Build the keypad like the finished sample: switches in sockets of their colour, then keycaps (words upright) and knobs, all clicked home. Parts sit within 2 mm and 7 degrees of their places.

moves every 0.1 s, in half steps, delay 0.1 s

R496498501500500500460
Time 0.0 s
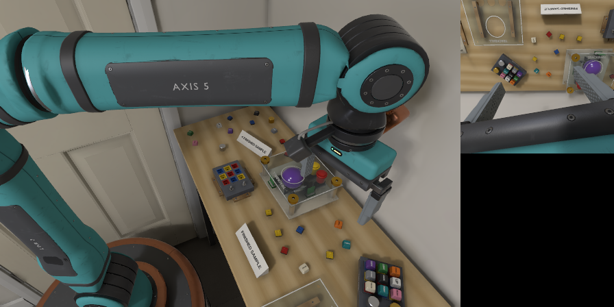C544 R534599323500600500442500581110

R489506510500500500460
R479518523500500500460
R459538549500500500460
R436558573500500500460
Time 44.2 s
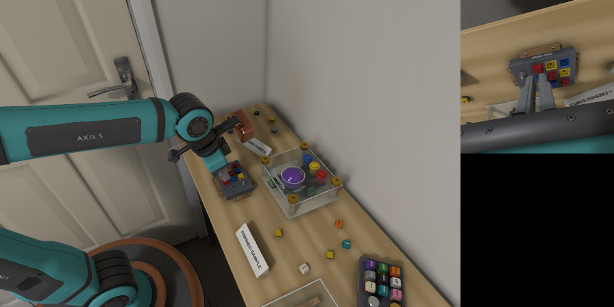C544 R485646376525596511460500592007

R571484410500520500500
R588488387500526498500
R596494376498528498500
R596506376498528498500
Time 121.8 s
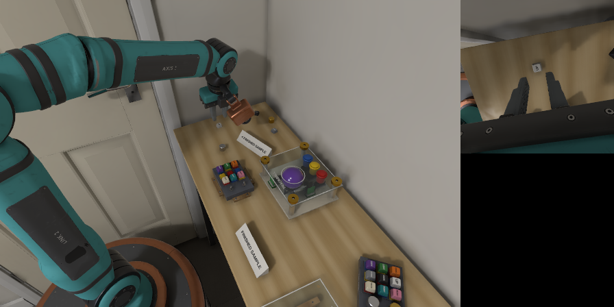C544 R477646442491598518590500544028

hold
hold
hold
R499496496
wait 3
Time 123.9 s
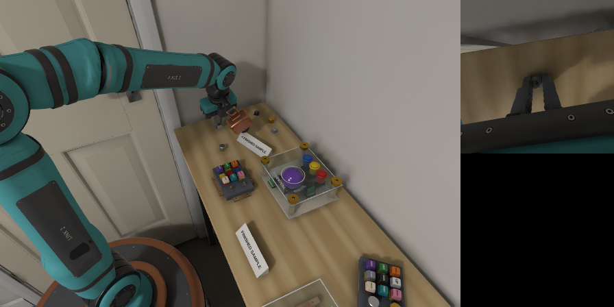C544 R475657445491598518589500546016

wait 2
R498482498
R499466496
R504462485500490500500
R508470470500478500500
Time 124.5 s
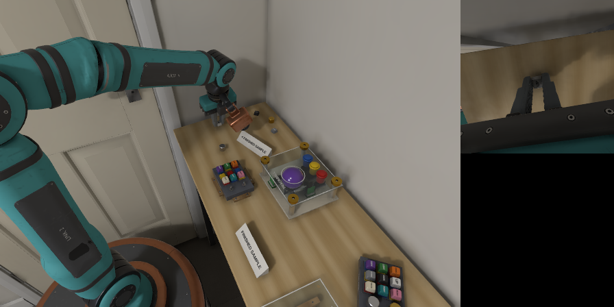C544 R475654445491598518589500546016

R513476455500448500500
R517472443500420500500
R520470434498396500500
R522470430498386500500
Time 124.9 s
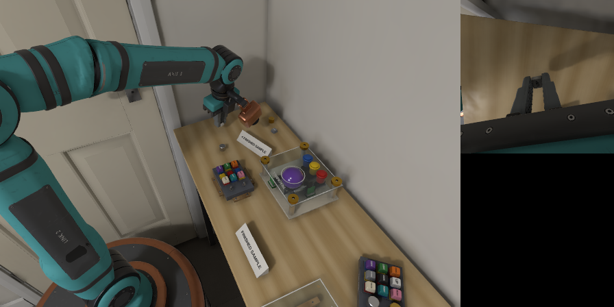C544 R478649437485598514567500574016

R519474428498382500500
R521476426500382500500
R521480424500380500500
R521482424500380500500
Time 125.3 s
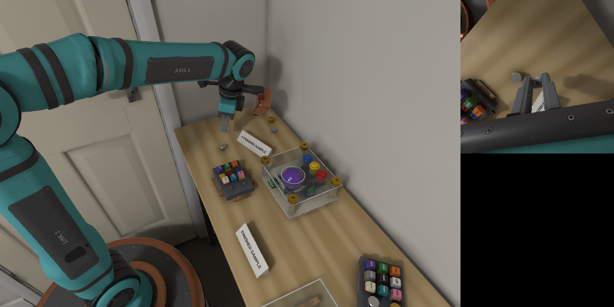C544 R482645424479598500500500600016

R521486424500380500500
R521490424500382500500
R520496422500382500500
R518498422500382498500
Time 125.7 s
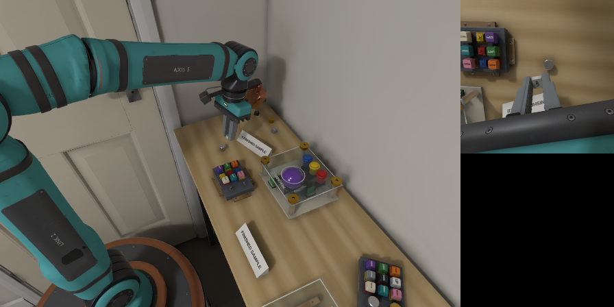C544 R486643411485598486432500573016

R518500422500380498500
R516502423500382498500
R517506425498386500500
R515508429498394500500
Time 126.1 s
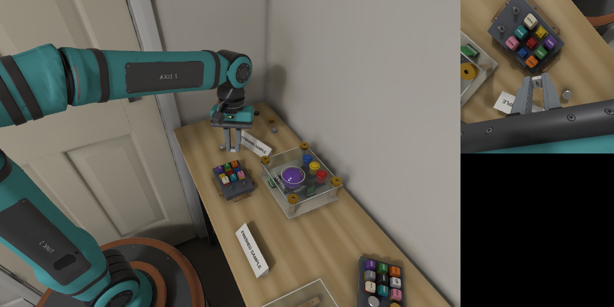C544 R490644397499598480400500508016

R513510439500420500500
R509510452500450500500
R504512471500476500500
R500512488
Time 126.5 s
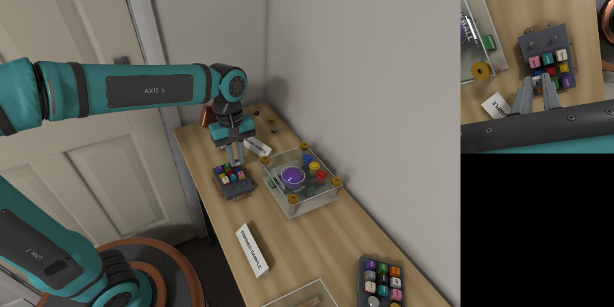C544 R492646387507598481407500463016

R499508496
hold
hold
hold
hold
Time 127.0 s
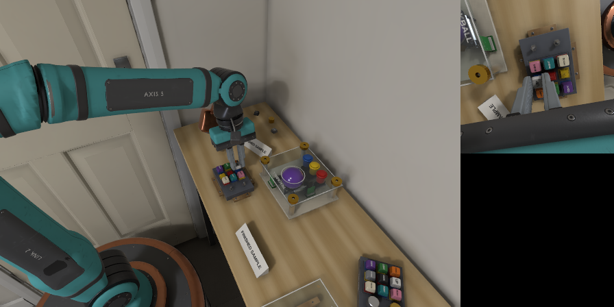C544 R492647386508598481408500461016

hold
R498500500
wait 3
R498504500
R498510500
R498516500
